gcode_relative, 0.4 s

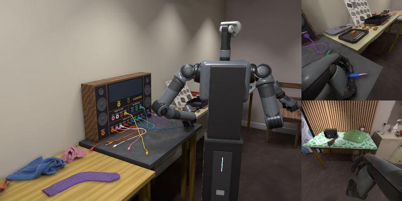R 309 -497 206, 48 -24 -84, -61 -78 -13, 10, tips 17 28 107, 26 65 109, 6 44 75, -13 40 67. L 413 197 -2, 20 -40 -89, -77 -63 11, 3, tips 18 -31 107, 25 -57 108, 6 -44 75, -13 -40 66. Base. Camera -1494 158 702, 95 19 -25, 19 -98 -1

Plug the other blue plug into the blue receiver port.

T1 G91 G1 X0.0 Y0.0 Z0.0 A0.0 B0.0 C0.0 S10.1
T2 G91 G1 X0.0 Y0.0 Z0.0 A0.0 B0.0 C0.0 S0.1
T2 M100 (thumb) 0.0 -2.2 -0.6
T2 M100 (index) -0.6 2.8 -0.9
T2 M100 (middle) 0.0 -0.1 -3.8
T2 M100 (ring) -0.1 -0.1 -3.7
